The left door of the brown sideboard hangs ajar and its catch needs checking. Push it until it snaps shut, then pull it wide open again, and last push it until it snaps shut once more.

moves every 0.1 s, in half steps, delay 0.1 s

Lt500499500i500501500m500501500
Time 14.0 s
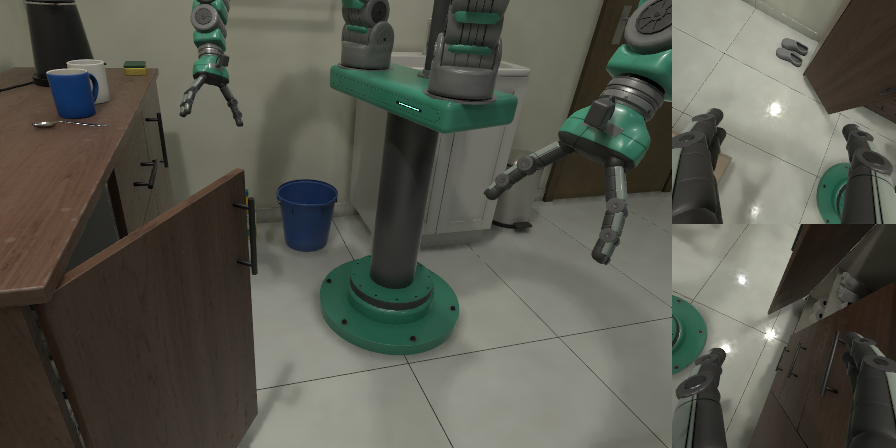C529 R427575521511582443427468440126t500425646i512574647m488574647e433467595 L568559368454586477439488578126t500575645i512426647m488426647e610459431

L492502505500504500500t500494500i500506500m500506500
L475506516500508500500t500488500i500512500m500512500
L455512530498514502500t500488500i500512500m500512500
L438516541498520502500t500490500i500511500m500511500
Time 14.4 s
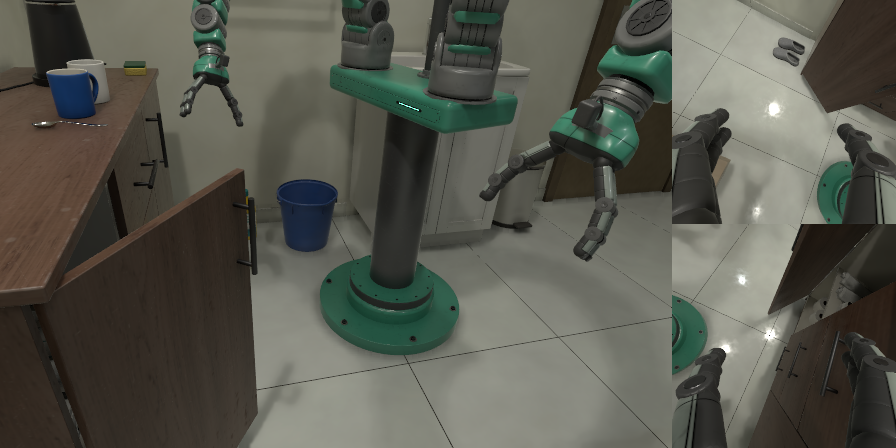C529 R427575521511582443427468440126t500425646i512574647m488574647e433467595 L564560370453586479442488581115t500567646i512435647m488435647e609459431

L424518550498526502500t500493500i500511500m500511500
L415522555498528502500t500495500i500511500m500511500
L413522555498528502500t500495500i500511500m500511500
L413522553498530502500t500494500i500511500m500511500
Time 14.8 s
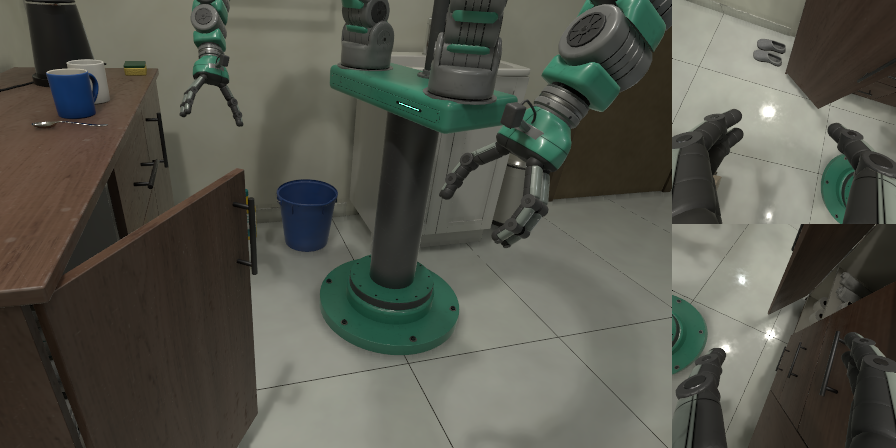C529 R427575521511582443427468440126t500425646i512574647m488574647e433467595 L549564381449585486458489590093t500558646i512448647m488448647e604461432

L413524555498530502500t500493500i500511500m500511500
L411526557498530502500t500492500i500511500m500511500
L411524557498528502500t500491500i500512500m500512500
L411524555498528504500t500491500i500512500m500512500
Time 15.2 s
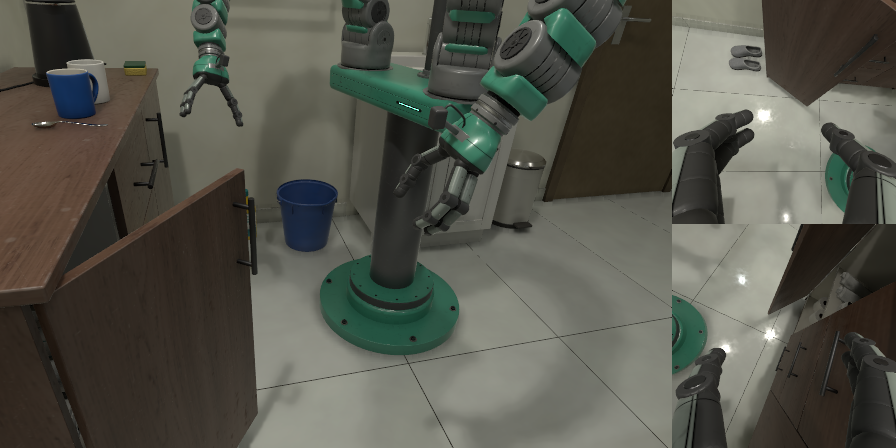C529 R427575521511582443427468440126t500425646i512574647m488574647e433467595 L530569392446584496478491597073t500550646i512460647m488460647e594464431

L411526555498530504500t500491500i500505500m500505500
L411526553498530502500t500492500i500505500m500505500
L413526553498530502500t500490500
L411528553498528502500t500497499i500504499m500504499
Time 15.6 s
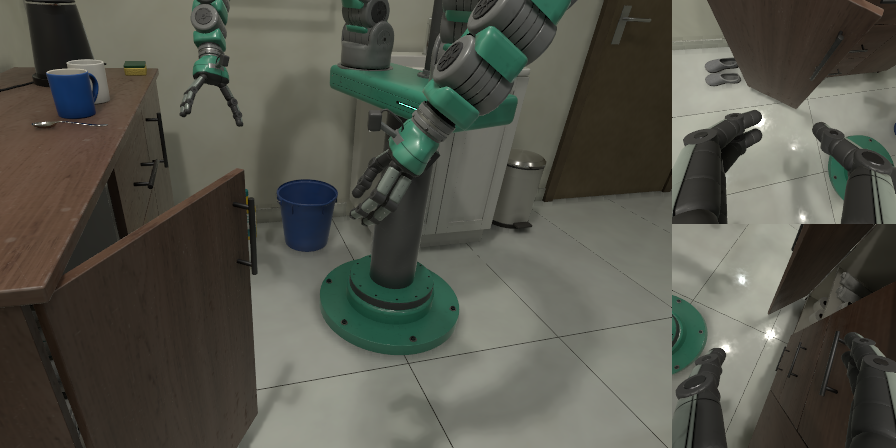C529 R427575521511582443427468440126t500425646i512574647m488574647e433467595 L512575404445583506499492600054t500540646i512468647m488468647e582468429

L411530553498528502500t500486497i500512497m500512497
L412532551498528502500t500496500i500501500m500501500
L418532547498526504500t500493499i500504500m500504500
L426530542498524504500t500501501i500495501m500495501
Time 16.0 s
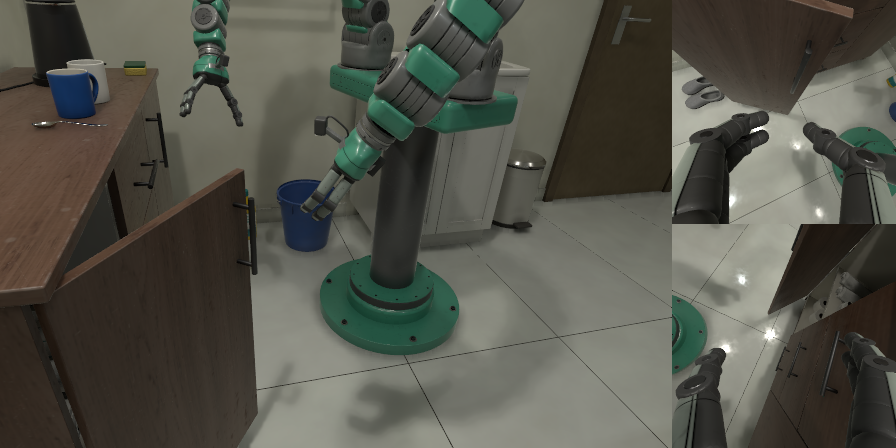C529 R427575521511582443427468440126t500425646i512574647m488574647e433467595 L494581415446583516519494598038t500530645i512475646m488475646e565474428

L437526535498522502500
L448524528498518502500
L460522519498512502500
L471518512500508500500
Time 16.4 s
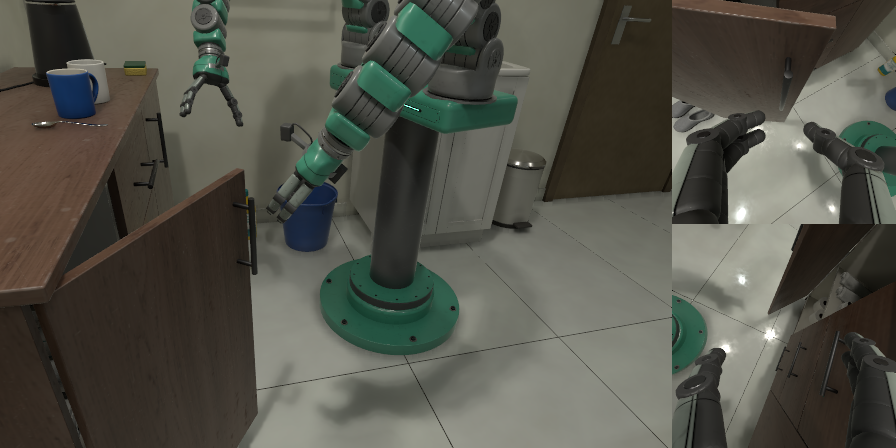C529 R427575521511582443427468440126t500425646i512574647m488574647e433467595 L481586422448582523533495594042t500531645i512471646m488471646e552479429

L483510507500506500500
L492504501
hold
hold
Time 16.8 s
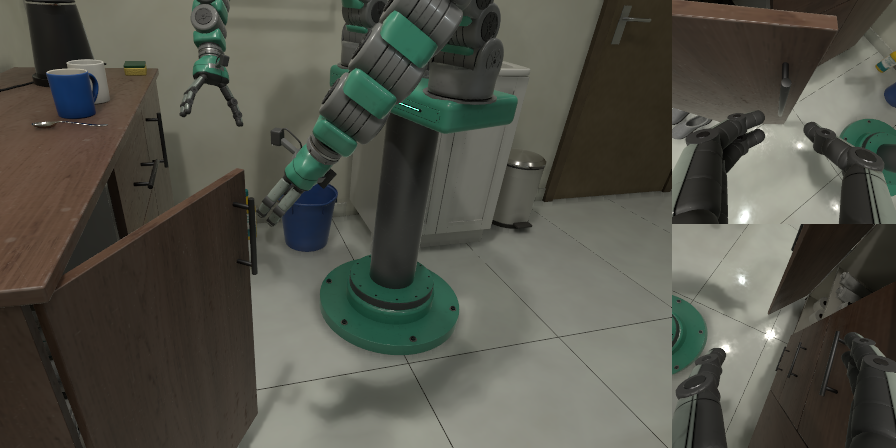C529 R427575521511582443427468440126t500425646i512574647m488574647e433467595 L478588423449582524537495593043t500531645i512471646m488471646e547482429

L498502502
L485512507t500495500i500504500m500504500
L469522511
L463528513t500495500i500504500m500504500
L465526513t500495500i500504500m500504500
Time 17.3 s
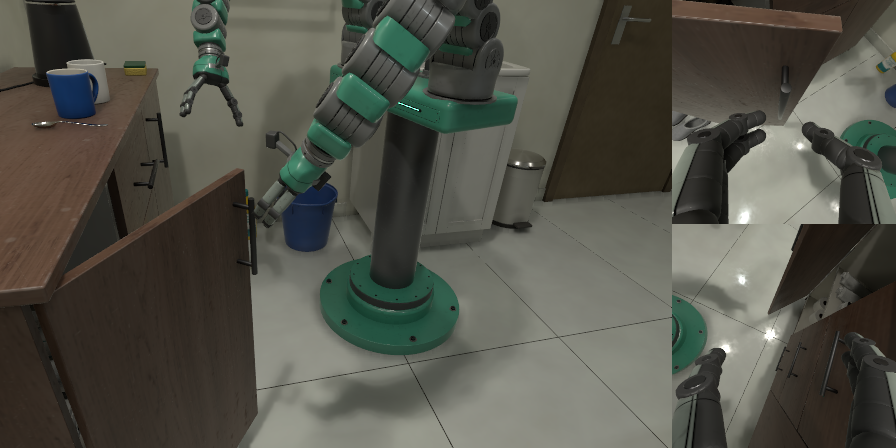C529 R427575521511582443427468440126t500425646i512574647m488574647e433467595 L475591424449582524537495593037t500527645i512473646m488473646e544484430

L471524512t500495500i500504500m500504500
L475520508t500495500i500504500m500504500
L481516506t500495500i500504500m500504500
L488510505t500495500i500504500m500504500
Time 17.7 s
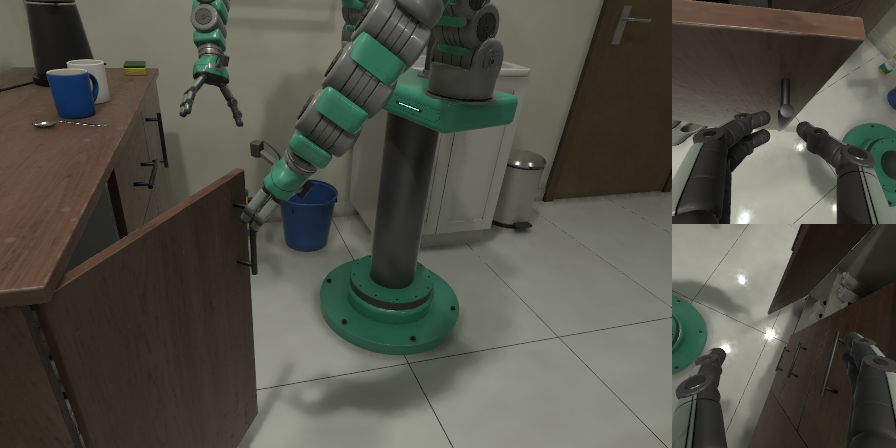C529 R427575521511582443427468440126t500425646i512574647m488574647e433467595 L469595427449582524537495593027t500522645i512478646m488478646e537488431

L494506503t500495500i500504500m500504500
Lt500495500i500504500m500504500
Lt500495500i500504500m500504500
Lt500495500i500504500m500504500
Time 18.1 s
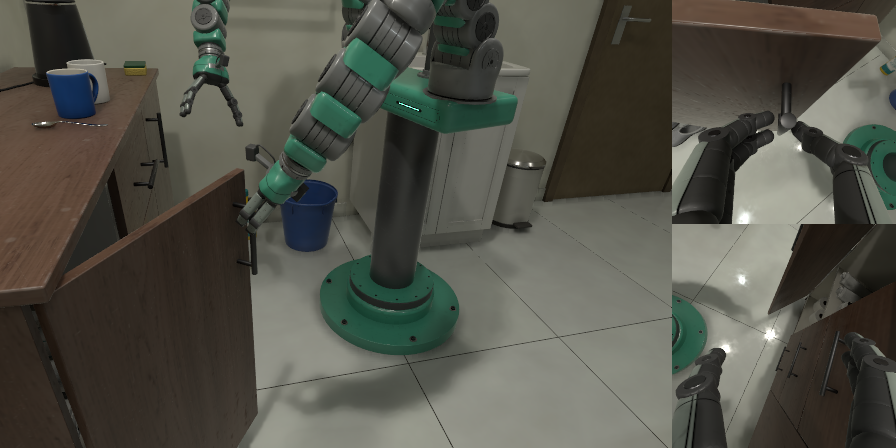C529 R427575521511582443427468440126t500425646i512574647m488574647e433467595 L467597428448582524536496593017t500516645i512482646m488482646e535489432

Lt500495500i500504500m500504500
Lt500501500i500504500m500504500
Lt500501500i500504501m500504501
Li500504500m500504500
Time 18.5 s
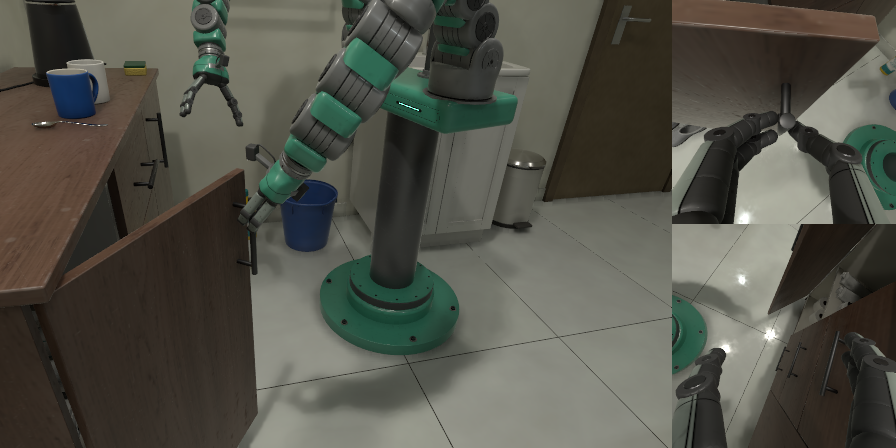C529 R427575521511582443427468440126t500425646i512574647m488574647e433467595 L467597428448582524537496593009t500513646i512487646m488487646e535489432

L498500500i500505500m500505500
Li500506500m500506500
hold
Lt500498499i500501499m500501499
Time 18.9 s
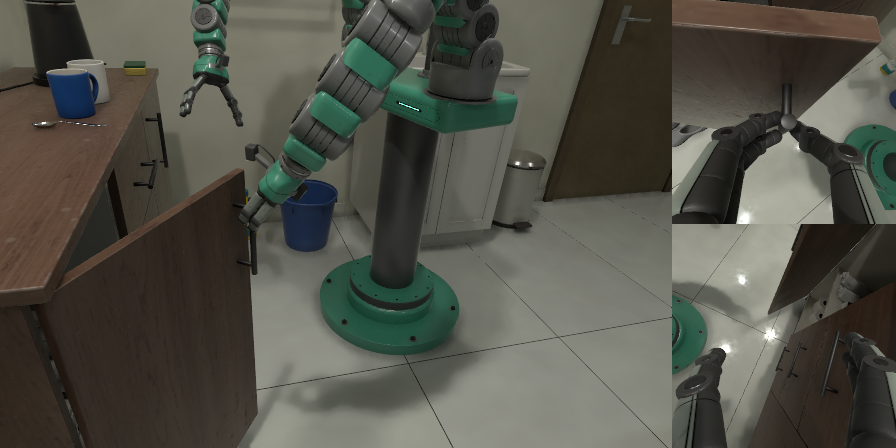C529 R427575521511582443427468440126t500425646i512574647m488574647e433467595 L467597427448582524536496593006t500514646i512492647m488492647e535489432

Lt500486494i500508495m500508495
Lt500476487i500517491m500516491
Lt500470482i500523487m500522488
Li500522488m500523488
Lt500472483
Lm500523487
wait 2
L488498505502496500500
L471498514502492500500
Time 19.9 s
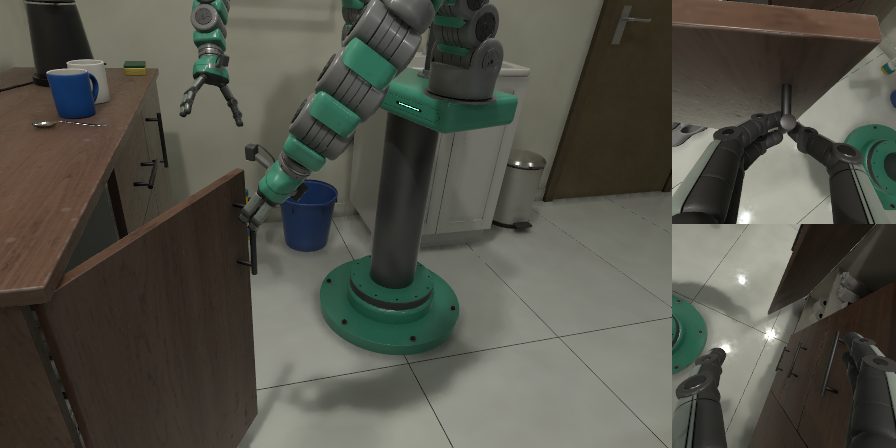C529 R427575521511582443427468440126t500425646i512574647m488574647e433467595 L467597428449582524536496593002t500511645i512493646m488492646e535489432

L448498522502486500500
L432498526502482500500
L415498529504476500500
L405498528504474500500
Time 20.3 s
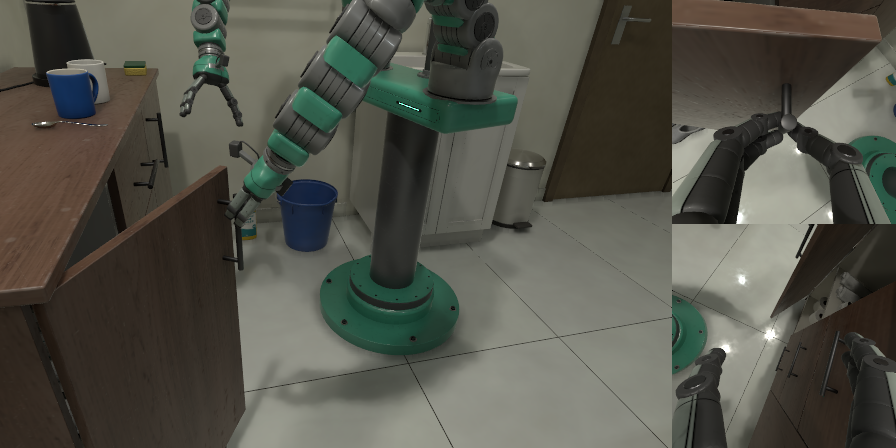C529 R427575521511582443427468440126t500425646i512574647m488574647e433467595 L457597432447582520528495596002t500512645i512494646m488492646e528489436

L400498524502474498500
L400498518502474498500
L399498512502474500500
L399498506502474500500
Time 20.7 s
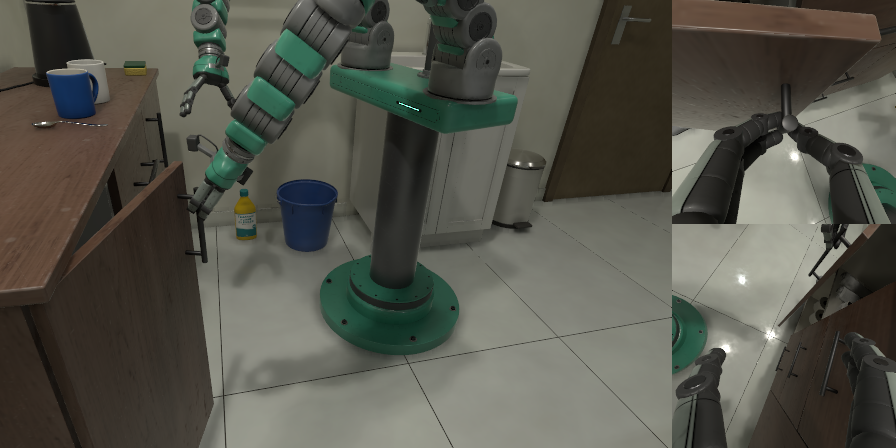C529 R427575521511582443427468440126t500425646i512574647m488574647e433467595 L437597437445583511510493599002t500512645i512494646m488492646e510489445

L410498501500476500500
L426498498500478500500
L442498497502482502500
L456498496502486502500
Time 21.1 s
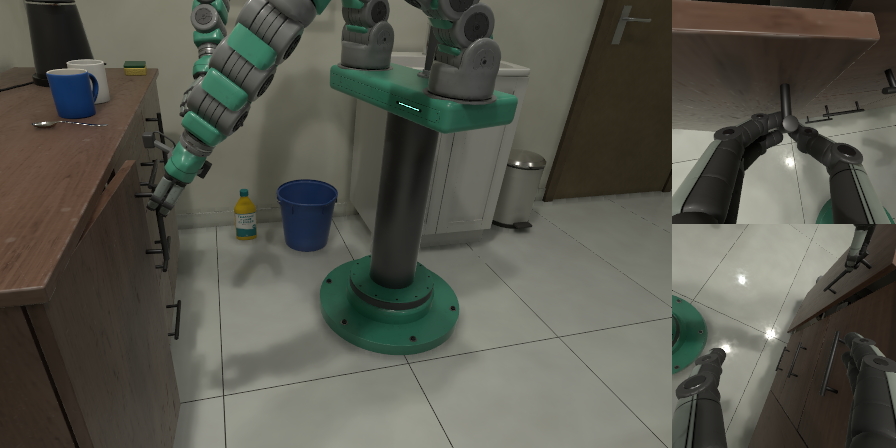C529 R427575521511582443427468440126t500425646i512574647m488574647e433467595 L418597437445583502492493599002t500512645i512494646m488492646e492490455

L474498498502492500500
L486498499502494500500
L496498500
hold
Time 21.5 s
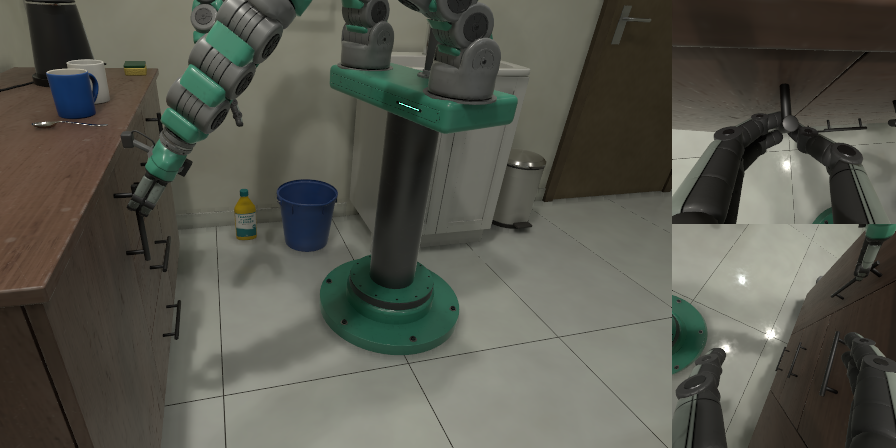C529 R427575521511582443427468440126t500425646i512574647m488574647e433467595 L410597437445583498484492598002t500511645i512494646m488492646e485491458

hold
R500500500 L508498499500504500500
L520498500500506500500
L534500501500510502500
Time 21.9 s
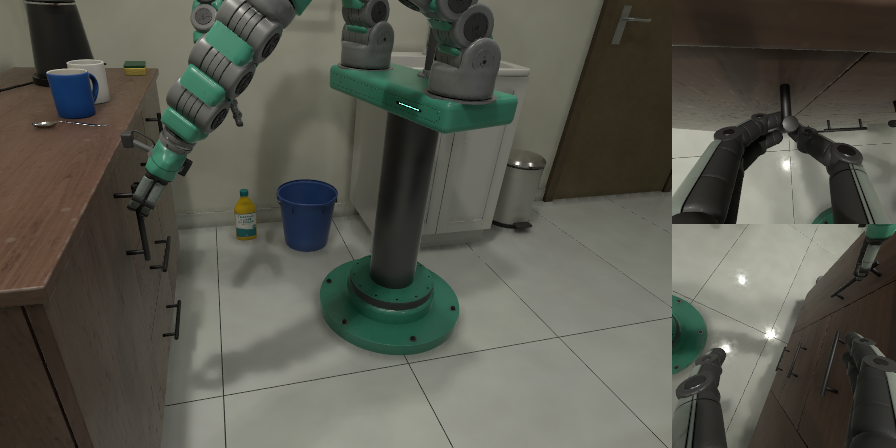C529 R427575521511582443427468440126t500425646i512574647m488574647e433467595 L411597437445584498485493599002t500511645i512494646m488492646e485491458

L550500504500514502500
R500500500 L572500504502520500500
L590498501502524500500
L605498497500526502500
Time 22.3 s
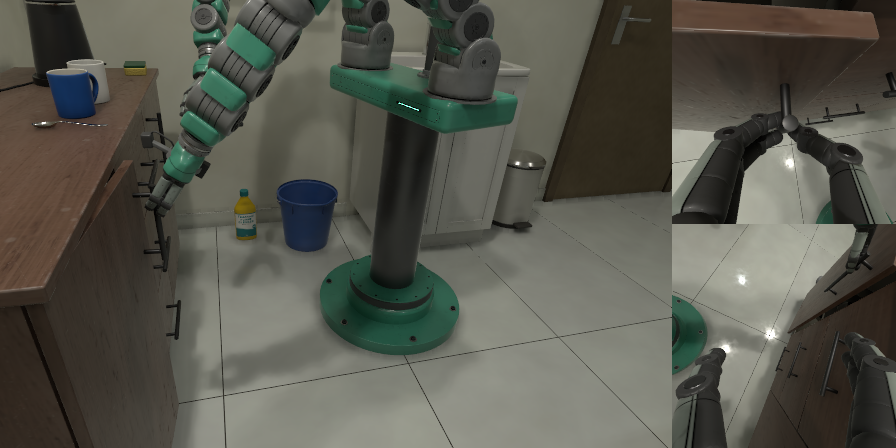C529 R427575521511582443427468440126t500425646i512574647m488574647e433467595 L421597438445583503495493600002t500511645i512494646m488492646e493490454

L611498491500528502500
R500500500 L614498483500530502500
L612498477500530502500
L611498469500530502500
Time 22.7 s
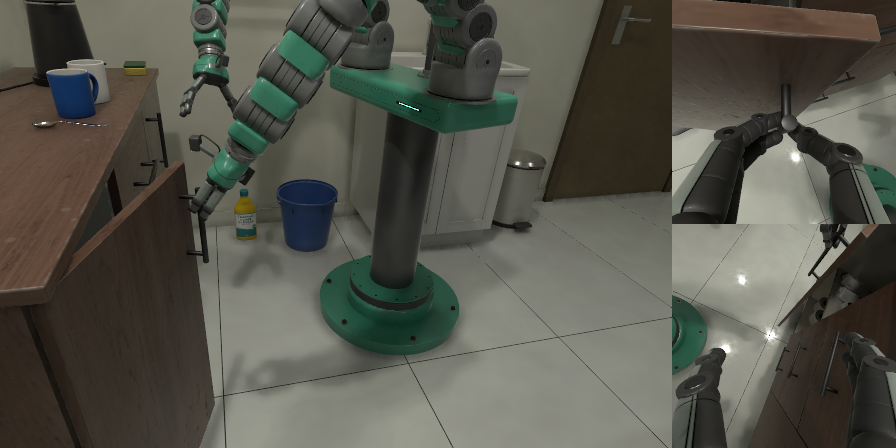C529 R427575521511582443427468440126t500425646i512574647m488574647e432467595 L443597436445583513514495599002t500511645i512494646m488492646e514489443

L607498463500530502500
L606498457500530502500
L604498450498530500500
L601498444496530500500
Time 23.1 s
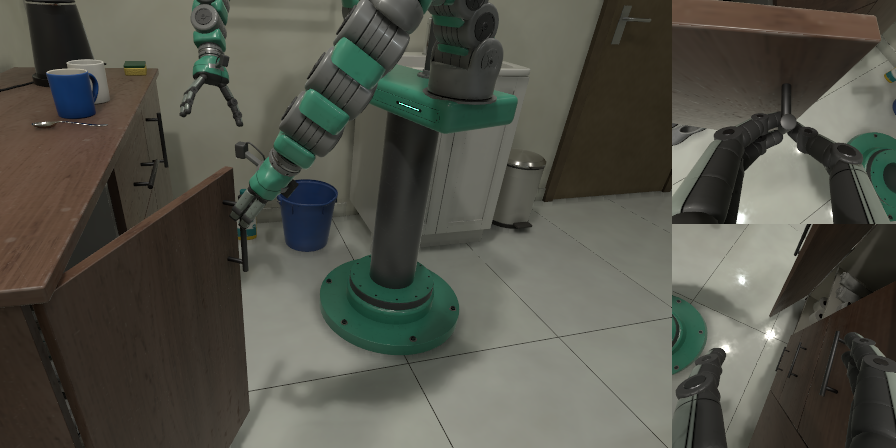C529 R427575521511582443427468440126t500425646i512574647m488574647e432467595 L464597429448582523534496594001t500511645i512494646m488492646e532489434

L595498440494530498500
L592498435492530497500
L590498427490530497500
L585498423488530497500
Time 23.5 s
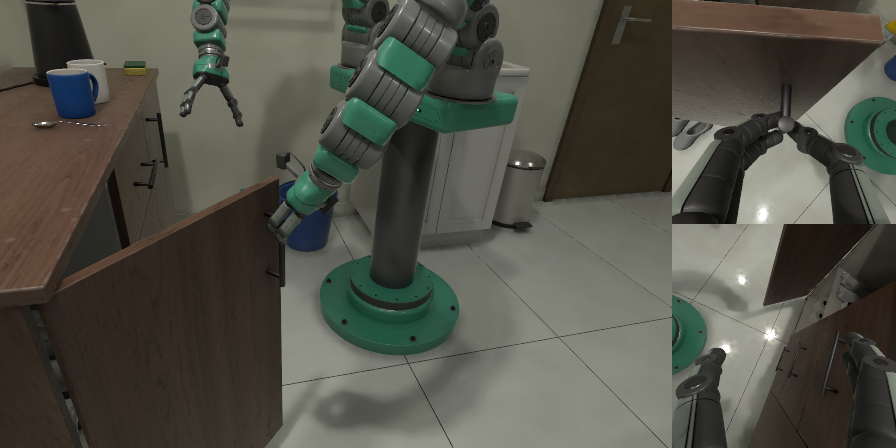C529 R427575521511582443427468440126t500425646i512574647m488574647e433467595 L484597417455584529553500585001t500511644i512494646m488492646e542490427

L579498420486530497500
L573498416484532497500
L570498409482532497500
L562498407480530498500t500473485m500523487
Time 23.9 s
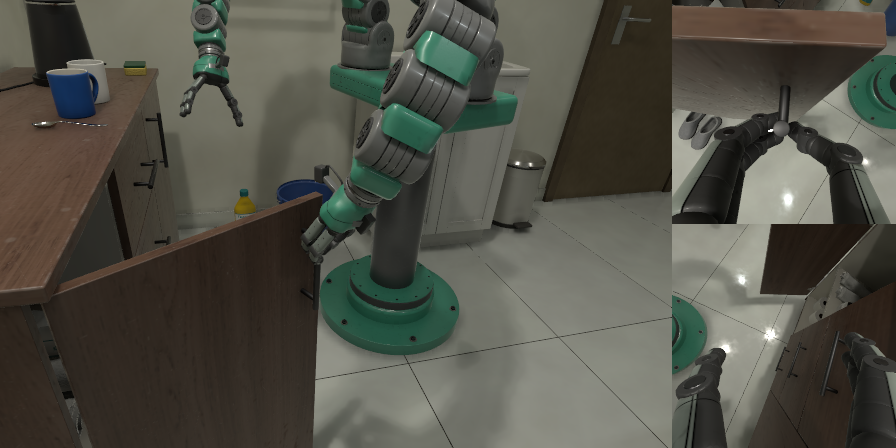C529 R427575521511582443427468440126t500425646i512574647m488574647e433467595 L500597400463588530571506570000t500511644i512494646m488493646e545491422

L556498406478530498500
L550498400476530500500
L544500401476530502500
L539500395476530504500t500473484m500519488
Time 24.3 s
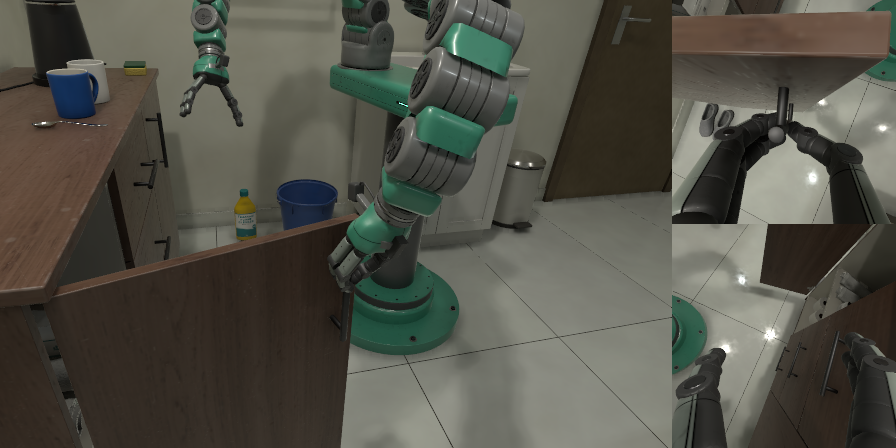C529 R427575521511582443427468440126t500425646i512574647m488574647e433467595 L510597383468592525583514555000t500511644i512494646m488495645e543495416

L533500394476530504500
L525500392475528506500m500517490
L517500393477528508500t500473484m500508496
L510500402481524508500i500514492
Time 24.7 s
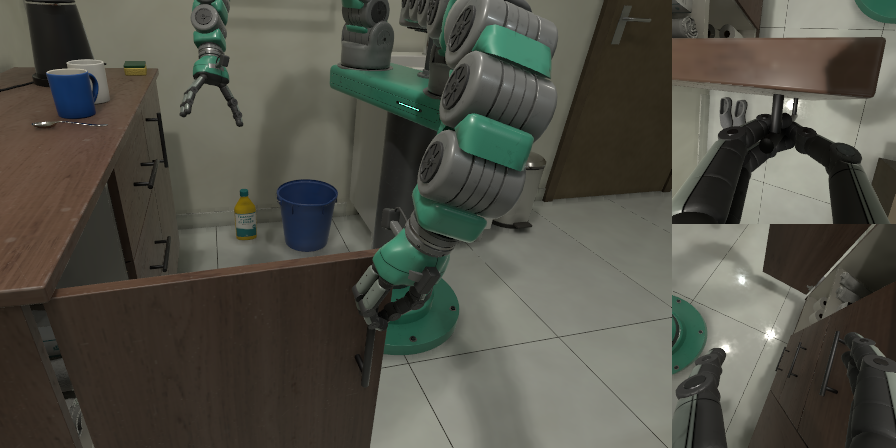C529 R427575521511582443427468440126t500425646i512574647m488574647e433467595 L519597359470594515592524531000t500509643i512500643m488506639e544505408

L503500418485520507500
L497500438487516507500e535554463
L493502457491512507500m500508496e533532469
L494502477496508506500e522514482
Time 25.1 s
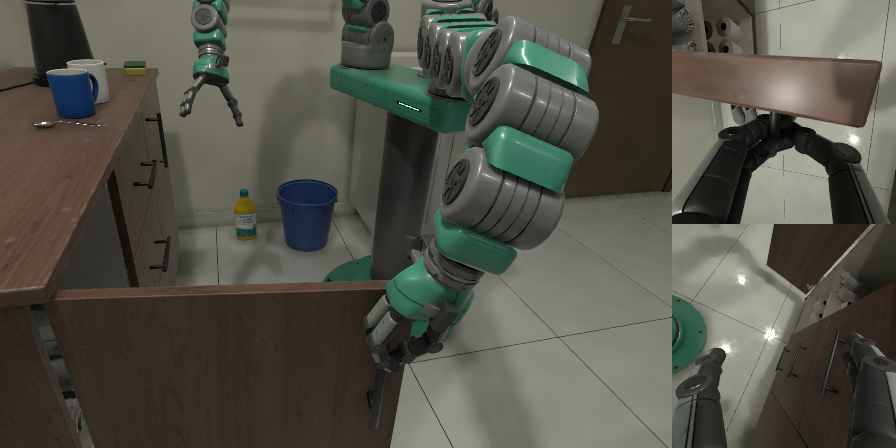C529 R427575521511582443427468440126t500425646i512574647m488574647e433467595 L520597344469595510594529517000t500509643i512500643m488506639e550520398

Le506504495
hold
L492500501
hold
